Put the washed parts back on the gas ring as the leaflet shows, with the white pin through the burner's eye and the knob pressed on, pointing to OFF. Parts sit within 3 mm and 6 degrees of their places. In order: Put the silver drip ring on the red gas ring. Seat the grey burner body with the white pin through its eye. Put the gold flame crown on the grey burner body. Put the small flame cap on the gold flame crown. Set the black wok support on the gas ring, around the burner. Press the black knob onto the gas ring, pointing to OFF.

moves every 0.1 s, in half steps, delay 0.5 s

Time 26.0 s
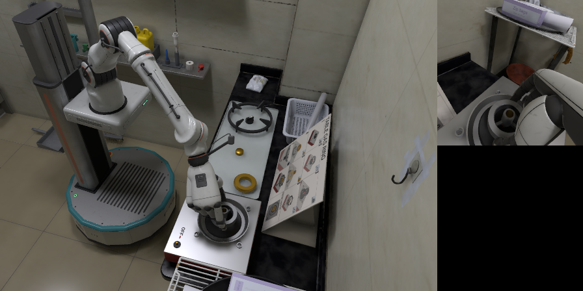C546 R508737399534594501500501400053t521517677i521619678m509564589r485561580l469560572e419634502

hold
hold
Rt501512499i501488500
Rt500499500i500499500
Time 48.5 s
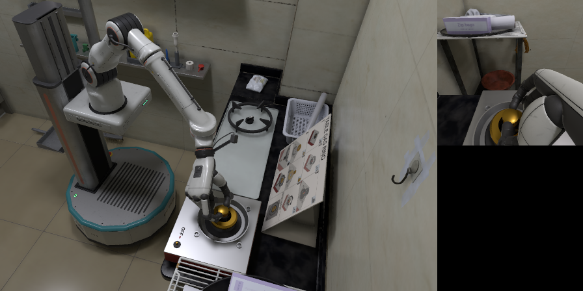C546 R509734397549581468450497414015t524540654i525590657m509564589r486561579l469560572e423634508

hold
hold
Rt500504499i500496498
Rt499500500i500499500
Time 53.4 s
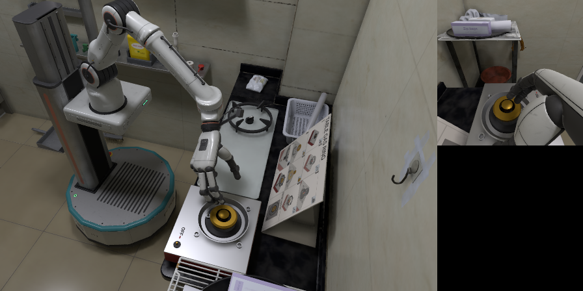C546 R513724425547584473446503416087t521515677i534622678m509624678r486558594l470556584e419625521

R514516602511504501500t500501500i500498500
R514516602511504501500t500506499i500496499m500495499r500500497l500500498
R514516602513502503500t500501500i500500499m500499500r500499500l500500501
R514514600513500503500i500501500m500501500l500500501
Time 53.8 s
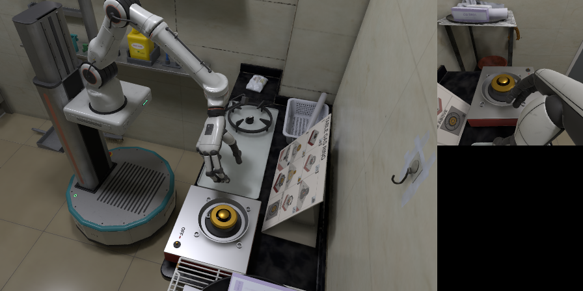C546 R516727444545586477445507417076t521518677i534614678m509616678r486558594l470556584e420622528

R514516602513500501500
R514516602513502501500
R514516602513502501500
R514516602511502501500
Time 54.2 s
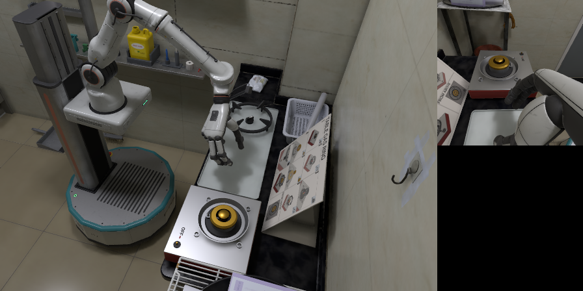C546 R519731467543588482442513420067t521522676i534611677m509611678r486557592l470556583e421622535

R514516600511502501500
R514514602513500501500
R514514600513500501500
R514516600513502501500
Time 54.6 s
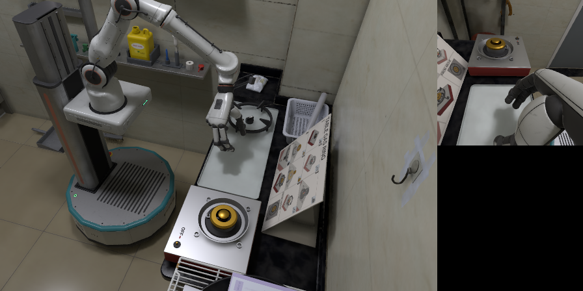C546 R522735489543590489440518422071t521520677i534613678m509613678r486557594l470556585e423622541

R513514590511502501500
R509512580510500499500
R507508560508500500500
R505506542506500500500
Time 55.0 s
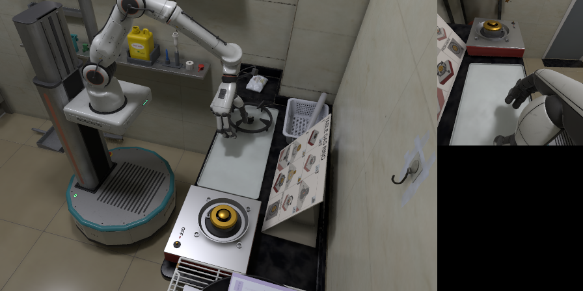C546 R526738512542591494439523424072t521520677i534613678m509613678r486557594l470556585e426623547

R503502520
hold
hold
hold
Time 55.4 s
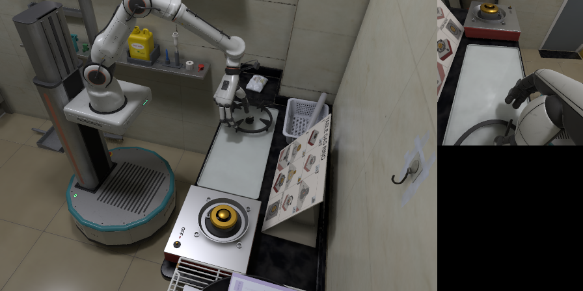C546 R528741531541591499437527427072t521520677i534613678m509613678r486557594l470556585e429625552

hold
hold
R495498497
hold
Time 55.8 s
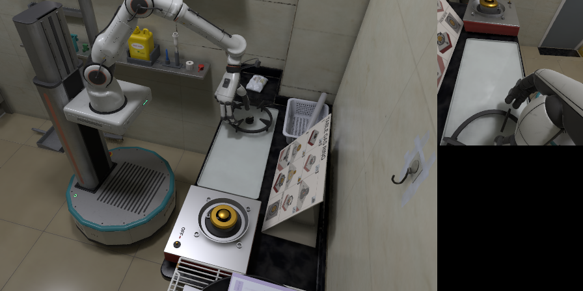C546 R529742533541591500438528427072t521520677i534613678m509613678r486557594l470556585e429626553

hold
hold
R498510499
R498522499
R498532499
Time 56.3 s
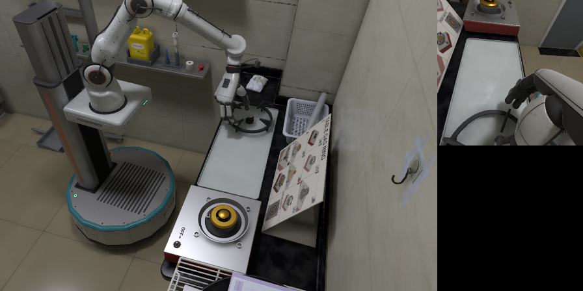C546 R528742532541591501438528427072t521520677i534613678m509613678r486557594l470556585e429626553

R498532499
R496530499
R496526499
R498522499
R498518499
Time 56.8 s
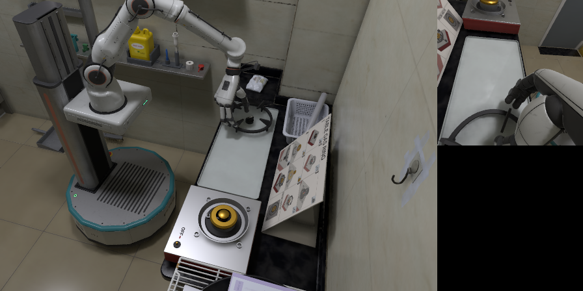C546 R529747532541591501438528427072t521520677i534613678m509613678r486557594l470556585e431627553

R498510499
hold
R498498499
hold
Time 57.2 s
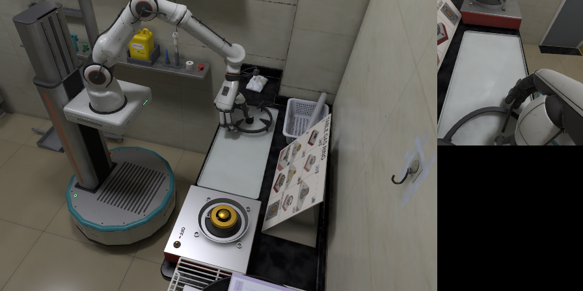C546 R528753532541591500438528427072t521520677i534613678m509613678r486557594l470556585e433629553

Rt500503500i500497500m500497500
Rt500509500i500492500m500491500
Rt500512500i500488500m500488500
Rt500511500i500488500m500488500
Rt500499500i500498500m500498500
Rt502518496i499495499m500493497r500501498l500500498
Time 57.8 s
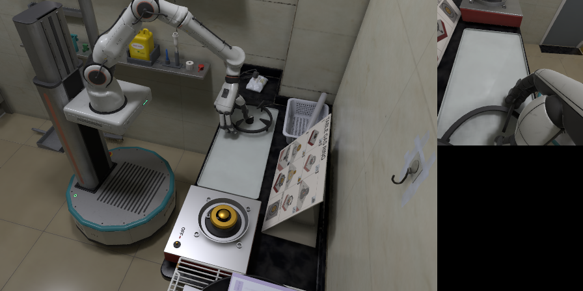C546 R528754532541591501438528427068t521522677i534611678m509612678r486557594l470556585e434630553

Rt504540488i498485496m499483493r500500496l501500496
Rt506554480i497476493m499475490r500500496
Rr500500496l501501496
Rt506554479i497473492m499471490r500500496l501501496
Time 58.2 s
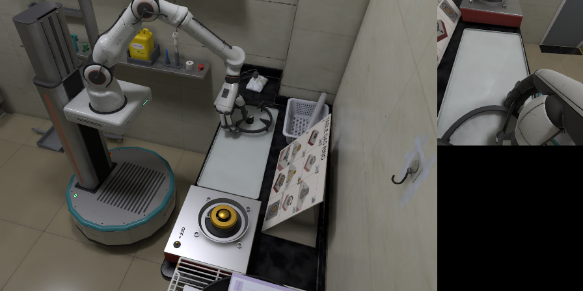C546 R528754532541591501438528427053t521528677i534601678m509603678r486557594l470556585e434630553

Rr500500496
R498498499503500497500r500501496l500501497
Rr500501496l500501497
hold
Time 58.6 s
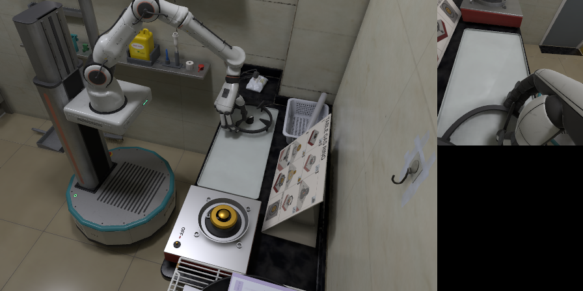C546 R528754532540591500438528427047t521532676i533600677m508602677r486557589l470556581e434630553

Ri497474493m500472490r499501497l500501497
Rt506552480i497475493m500473490r499501497
R498498501
R500498500t505551481r500502498l500501499
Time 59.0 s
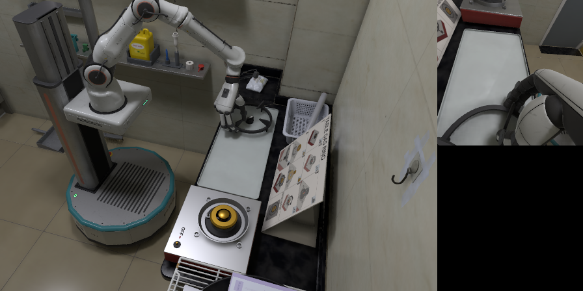C546 R528754532541591500438528427047t521532676i533599677m508602678r486557584l470557576e434630553

Rt505550482i498476493m499474491l500501499
hold
Rt505549482r499502499
Ri497477493
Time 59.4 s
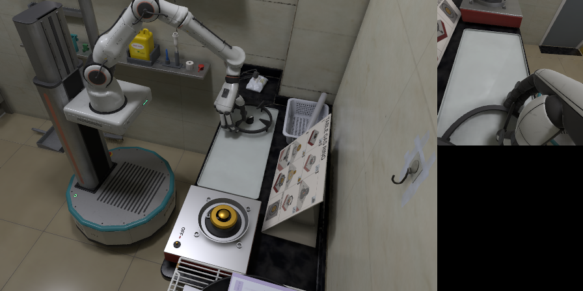C546 R528754532540591500437528427047t521532676i533599678m509602677r486559580l469559573e434630553

R498490501t505548483i497477494m499475491
R498474501
R495458489501500498500
R490448471501502498500
R485446452503504497500t506546484i497478494
R481454437503504497500
R475464422501506498500
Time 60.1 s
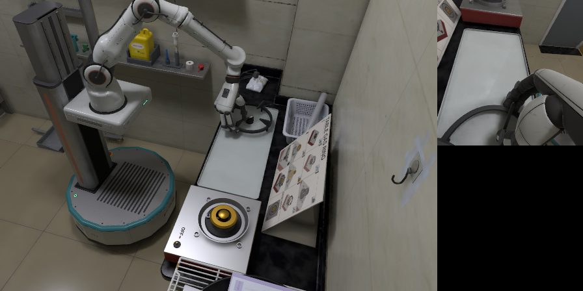C546 R528754533540592500437528427047t521532676i534599678m509602678r485561579l469560572e434629553

R475470413501506498500t507545485i497479494m499476492
R474474410501506498500
R472476402501508498500
R472478402501508498500
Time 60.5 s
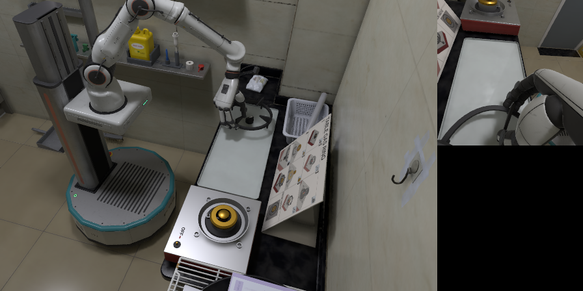C546 R527744525541591499436528428047t520532676i534599678m509602678r485561579l469560572e428625549

R472476402499508498500
R470476402499508498500
R472478402501508498500
R472478402501508498500
